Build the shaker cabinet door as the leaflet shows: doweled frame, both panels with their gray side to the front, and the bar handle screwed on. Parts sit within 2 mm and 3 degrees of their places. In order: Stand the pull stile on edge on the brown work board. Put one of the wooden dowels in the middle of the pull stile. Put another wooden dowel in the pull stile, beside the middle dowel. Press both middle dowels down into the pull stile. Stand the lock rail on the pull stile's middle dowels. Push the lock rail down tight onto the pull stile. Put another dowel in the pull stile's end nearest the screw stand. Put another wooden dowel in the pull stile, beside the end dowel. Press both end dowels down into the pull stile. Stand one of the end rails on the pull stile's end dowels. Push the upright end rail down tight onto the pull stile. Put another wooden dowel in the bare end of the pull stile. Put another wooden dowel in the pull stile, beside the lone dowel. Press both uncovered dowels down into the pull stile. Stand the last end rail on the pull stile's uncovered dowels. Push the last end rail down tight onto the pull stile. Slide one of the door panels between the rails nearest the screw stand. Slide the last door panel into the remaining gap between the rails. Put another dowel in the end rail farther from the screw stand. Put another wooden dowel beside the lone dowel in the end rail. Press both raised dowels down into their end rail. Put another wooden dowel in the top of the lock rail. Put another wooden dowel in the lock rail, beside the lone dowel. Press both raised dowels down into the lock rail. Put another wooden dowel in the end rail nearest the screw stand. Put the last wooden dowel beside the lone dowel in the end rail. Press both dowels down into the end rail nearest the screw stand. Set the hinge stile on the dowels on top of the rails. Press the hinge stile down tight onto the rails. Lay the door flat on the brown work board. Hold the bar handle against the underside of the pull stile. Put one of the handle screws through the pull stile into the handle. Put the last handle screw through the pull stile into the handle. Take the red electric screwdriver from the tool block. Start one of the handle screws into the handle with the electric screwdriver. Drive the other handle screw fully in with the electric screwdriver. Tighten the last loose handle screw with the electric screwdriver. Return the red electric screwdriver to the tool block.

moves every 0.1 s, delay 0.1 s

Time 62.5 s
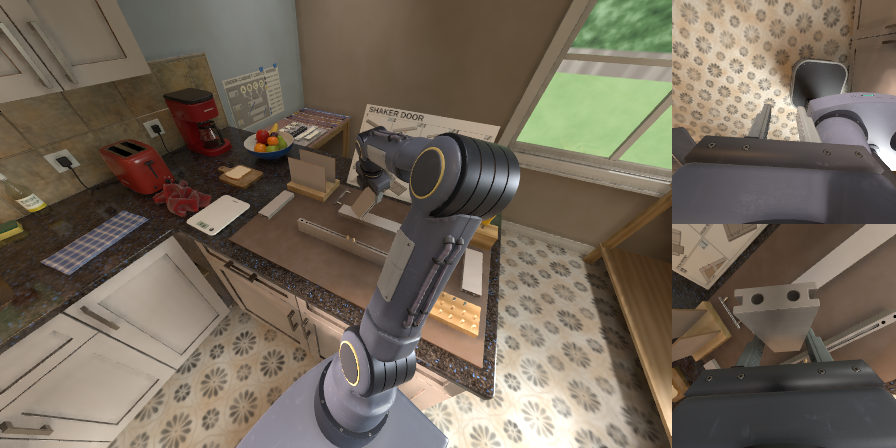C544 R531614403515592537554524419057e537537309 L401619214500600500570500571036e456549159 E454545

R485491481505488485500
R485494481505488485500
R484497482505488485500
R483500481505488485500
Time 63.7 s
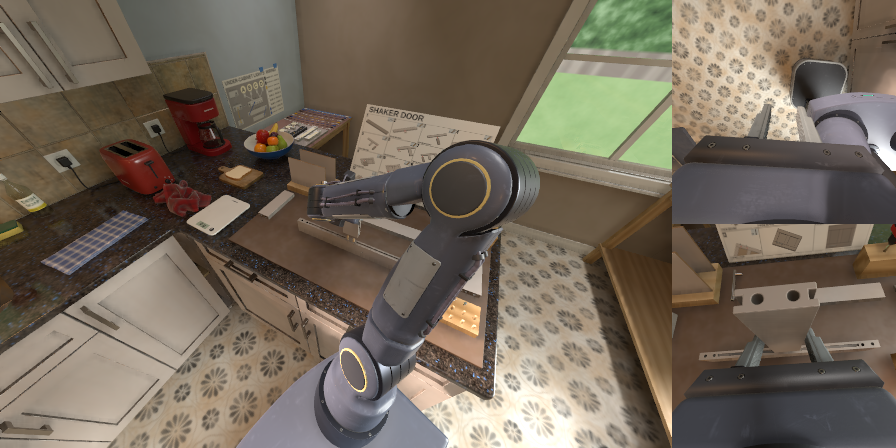C544 R514621386536570562587499451057e540536303 L401619214500600500570500571036e456549159 E454545

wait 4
R501499500
hold
R501500500
hold
hold
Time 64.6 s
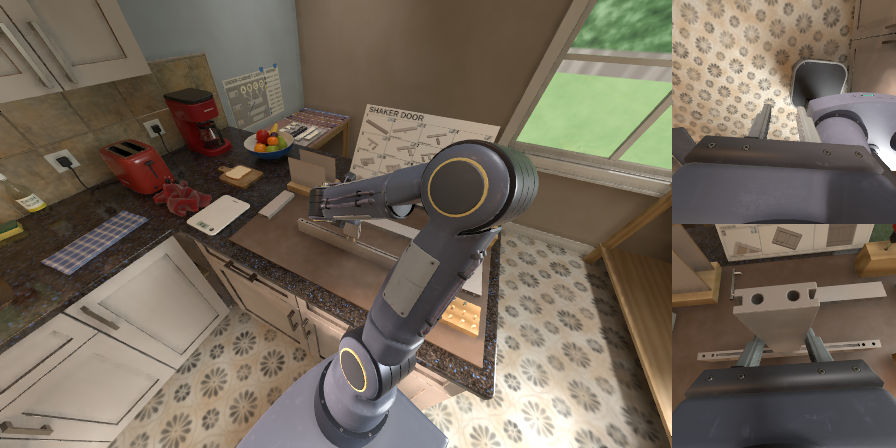C544 R515621386536570562587499451057e539536304 L401619214500600500570500571036e456549160 E454545

R500499500
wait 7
R500503499
R500508499
R500510499500500501500
R500510500
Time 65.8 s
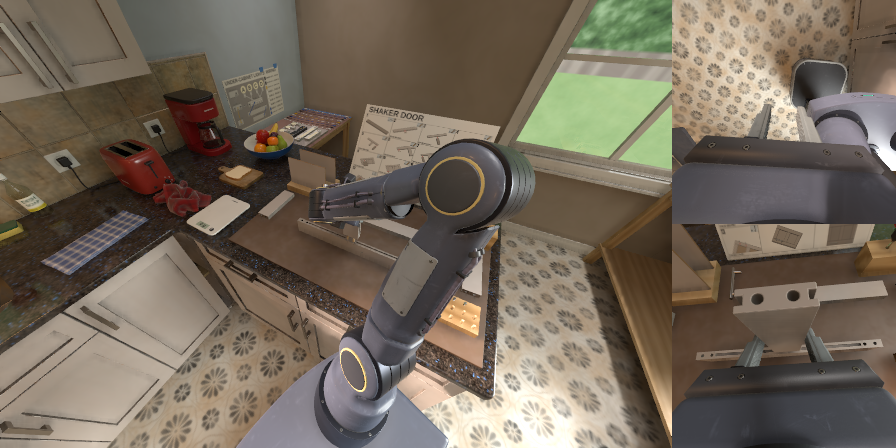C544 R515623386536570562587500451057e539536305 L401619214500600500570500571036e456549160 E454545

R500509499
R500508499
R500507499
R500509500
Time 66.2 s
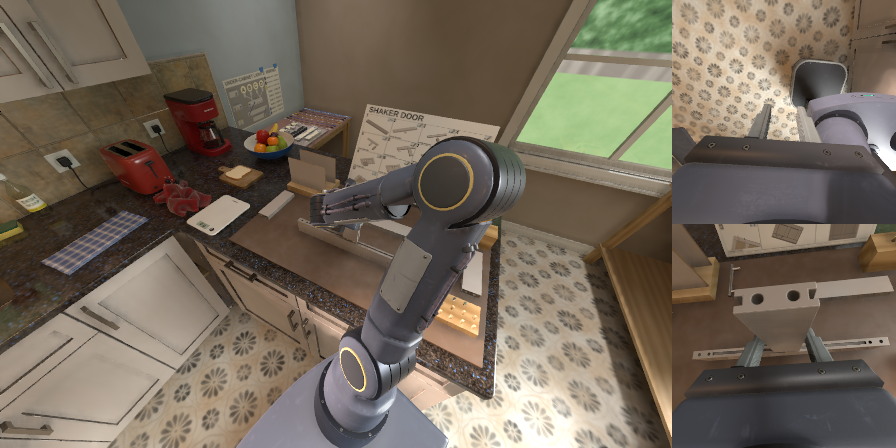C544 R515626386535570562587501450057e538536307 L401619214500600500570500571036e456549160 E454545

hold
hold
R501507500
hold
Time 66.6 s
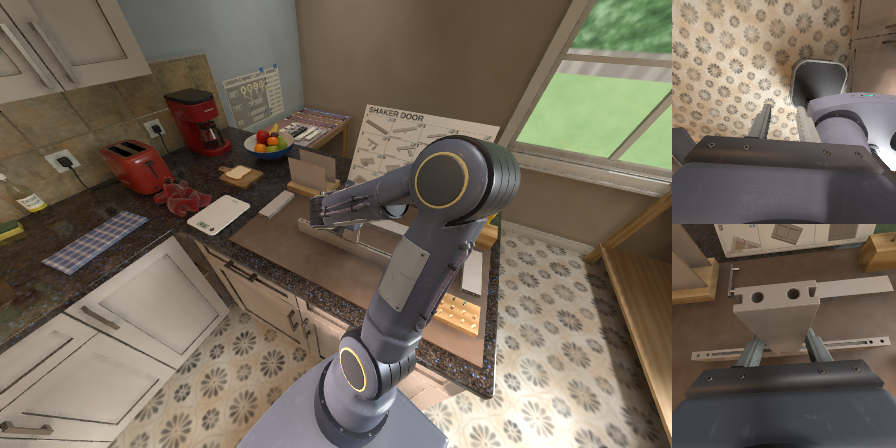C544 R515627386536570562587500450057e537536308 L401619214500600500570500571036e456549160 E454545

hold
R500503500
R501501500499500501518
hold
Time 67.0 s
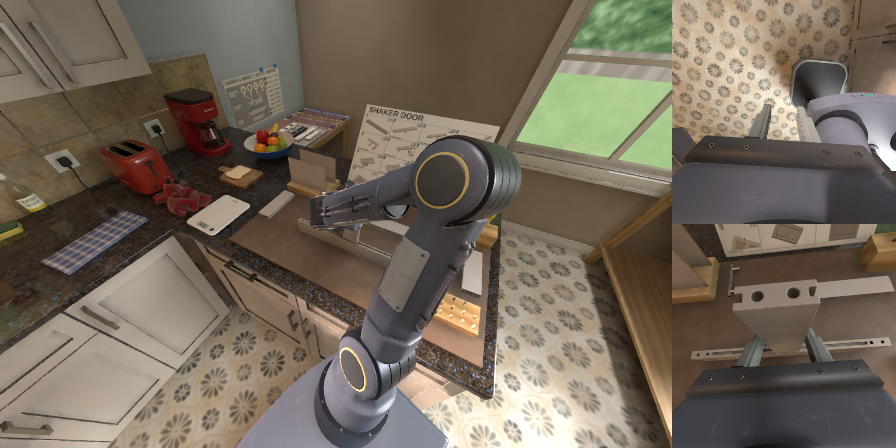C544 R515627386535570562587500451057e537536307 L401619214500600500570500571036e456549160 E454545

hold
R500500499
hold
hold
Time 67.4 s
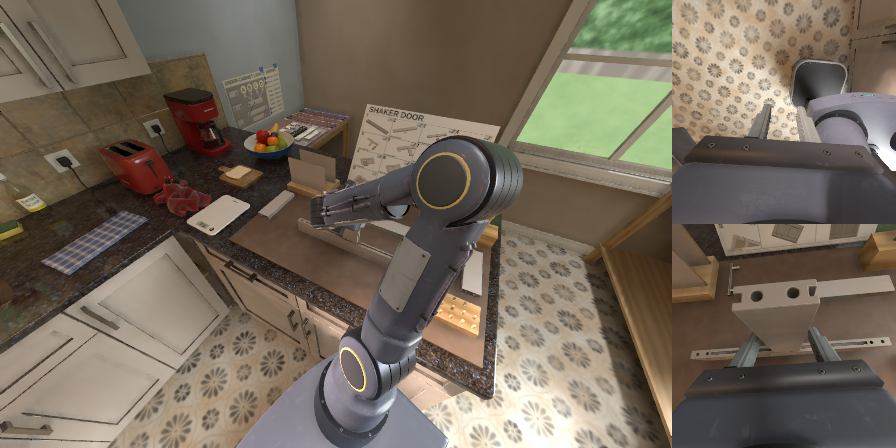C544 R515627386535570562587500451075e537536307 L401619214500600500570500571036e456549160 E454545

R500499499
R498493497
R496485493
R493473487
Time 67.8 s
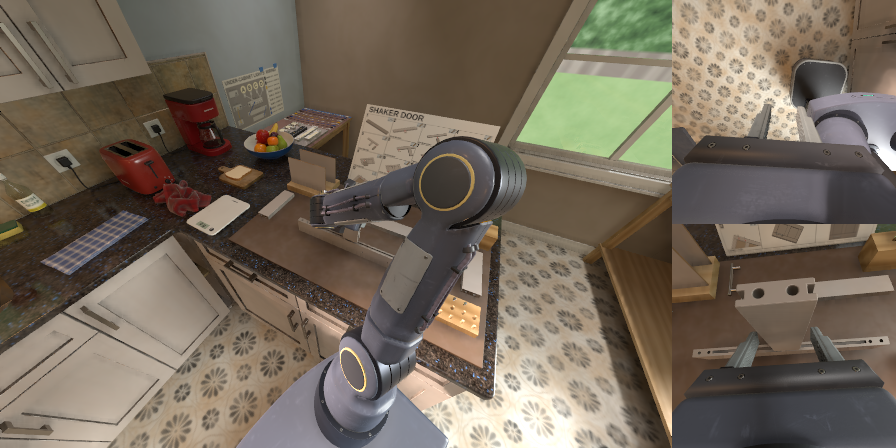C544 R514625385535571562587500451075e538536306 L401619214500600500570500571036e456549159 E454545

R492465482499500500500
R493463476495500502500
R496465473490501505500
R500468474486501507500
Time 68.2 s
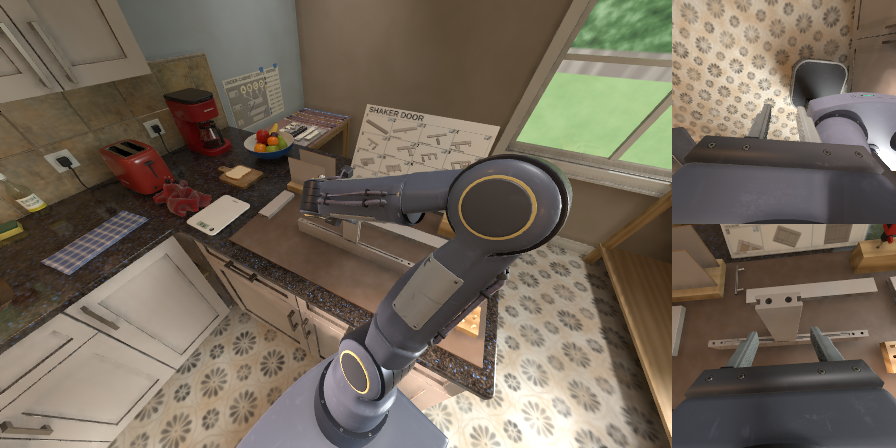C544 R511612377533574559587500451075e544536297 L401619214500600500570500571036e456549160 E454545

R502469477483500508460
R503472485482500509460
R503476495482500509460
R505481505483500509461
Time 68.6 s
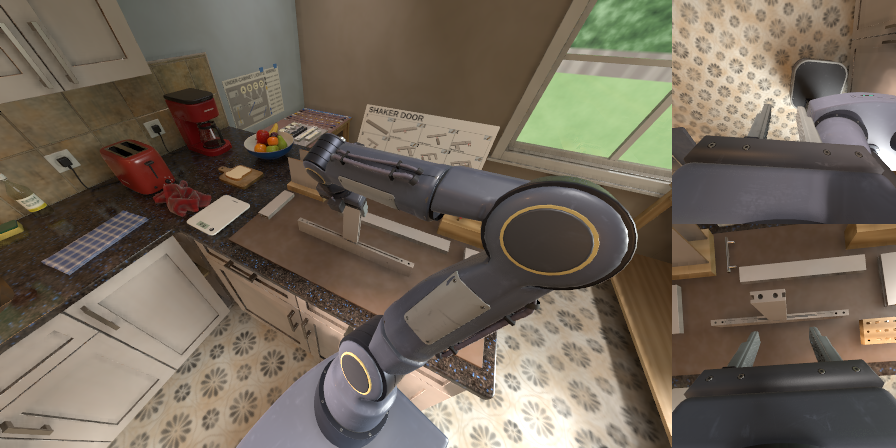C544 R511599369523589540587500451064e550537289 L401619214500600500570500571036e456549160 E454545

R505486513483500509500
R505492521483500509500
R505499527483501509500
R505505531485501509500
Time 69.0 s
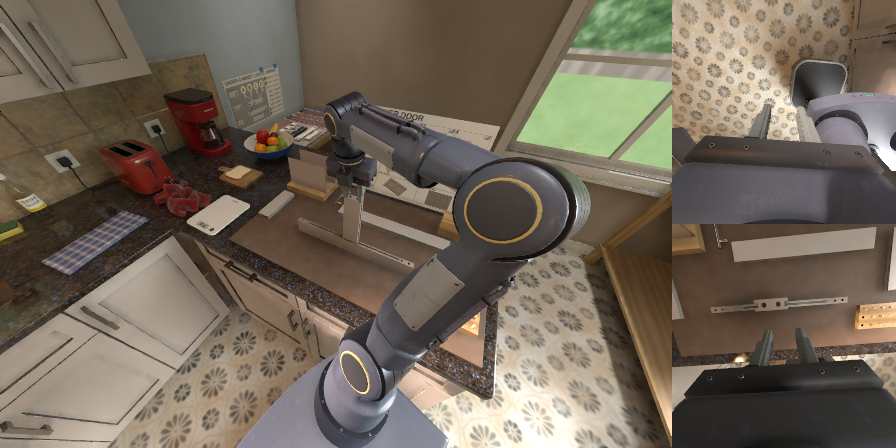C544 R513594375510598517587499451032e546536295 L401619214500600500570500571036e456549160 E454545

R503510530487500508500
R502514520492500505500
R501514509497500502500
R501509501
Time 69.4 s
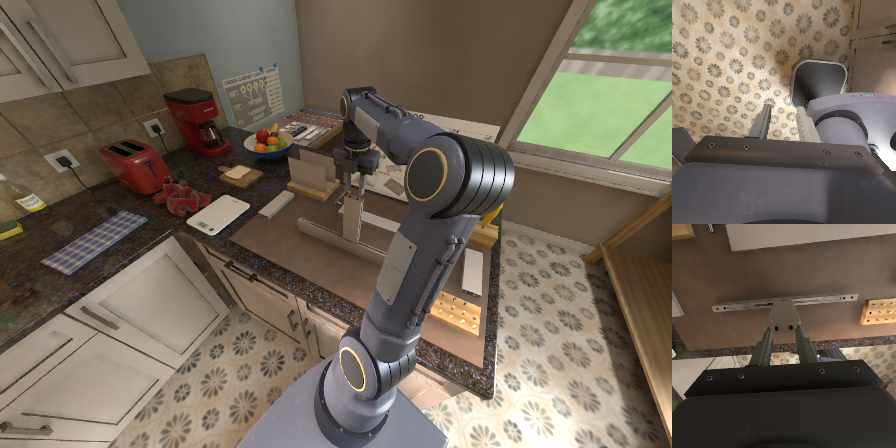C544 R515599385501600501587500451032e536537309 L401619214500600500570500571036e456549159 E454545

hold
hold
hold
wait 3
R500503500
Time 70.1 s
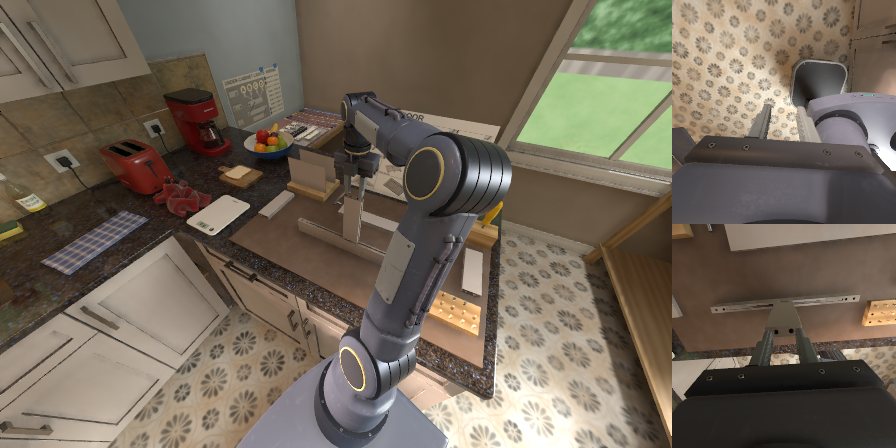C544 R515600386501600501587500451032e535537310 L401619214500600500570500571036e456549159 E454545

R500506500
R501510500
R501511500
R500512500
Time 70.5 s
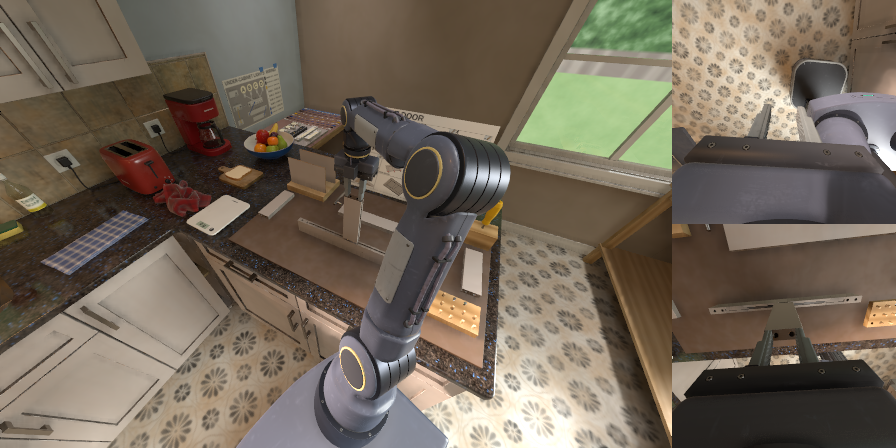C544 R515603386501600501587500451032e535537310 L401619214500600500570500571036e456549159 E454545

R500514500
R500516501
R500517502
R500518501
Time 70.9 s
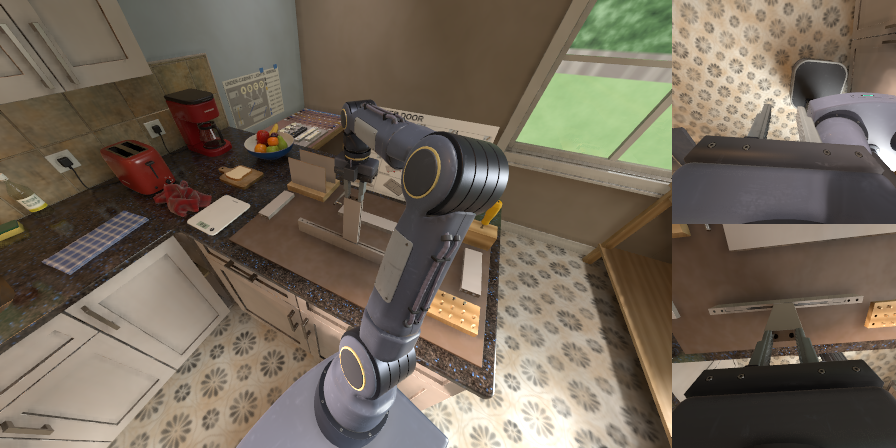C544 R515604387501600501587500451032e535537311 L401619214500600500570500571036e456549160 E454545

R501518501
R500518501
R500519501
R500520501
hold
